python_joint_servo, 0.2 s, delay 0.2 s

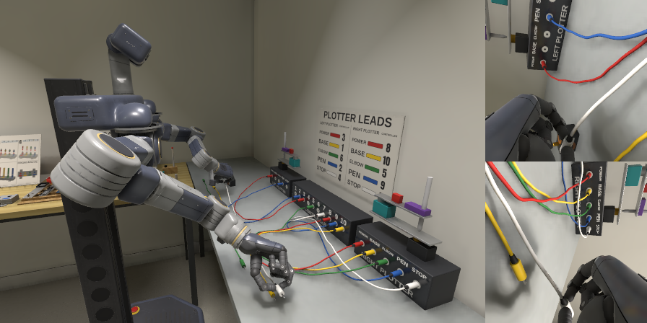R joints 93 94 -132 120 -2 -62 59, 363 -507 58, 2 -75 -66, 100 0 4, 1, tips 17 36 106, 19 58 108, 7 45 62, -10 44 55, -22 42 50. L joints 38 73 -114 120 19 -113 70, 408 230 56, 2 66 -75, -100 -1 -3, 1, tips 18 -35 106, 20 -58 108, 6 -45 63, -10 -41 56, -22 -41 51. Torso joints 526. Base. Camera 154 -912 486, 29 92 -27, 95 -30 -1
right.servo_j([1.621, 1.640, -2.298, 2.097, -0.028, -1.089, 1.030])
right.gripper.move(0.001)
right.move_thumb(0.017, 0.036, 0.106)
right.move_index(0.019, 0.058, 0.108)
right.move_middle(0.007, 0.045, 0.062)
right.move_ring(-0.010, 0.044, 0.055)
right.move_little(-0.022, 0.042, 0.050)
left.servo_j([0.663, 1.274, -1.985, 2.094, 0.339, -1.970, 1.219])
left.gripper.move(0.001)
left.move_thumb(0.018, -0.035, 0.106)
left.move_index(0.020, -0.058, 0.108)
left.move_middle(0.006, -0.045, 0.063)
left.move_ring(-0.010, -0.041, 0.056)
left.move_little(-0.022, -0.041, 0.051)
torso.move(0.526)
base.move(0.000, 0.000, 0.000)

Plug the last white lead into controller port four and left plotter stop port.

right.servo_j([1.620, 1.645, -2.305, 2.103, -0.036, -1.096, 1.035])
right.gripper.move(0.000)
right.move_thumb(0.019, 0.044, 0.102)
right.move_index(0.020, 0.050, 0.103)
right.move_ring(-0.010, 0.043, 0.056)
left.servo_j([0.659, 1.276, -1.979, 2.094, 0.342, -1.975, 1.217])
left.gripper.move(0.000)
left.move_thumb(0.019, -0.044, 0.101)
left.move_index(0.021, -0.049, 0.103)
left.move_ring(-0.010, -0.043, 0.056)
left.move_little(-0.022, -0.042, 0.050)
torso.move(0.527)
